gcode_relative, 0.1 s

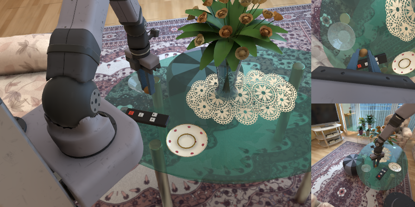R 416 225 596, 1 -1 -100, -2 -100 1, 29. Camera -82 -432 1355, 43 55 -72, 69 -71 -12

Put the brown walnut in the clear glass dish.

G91 G1 X8.1 Y20.4 Z-0.7 A0.0 B0.0 C0.0 S0.0
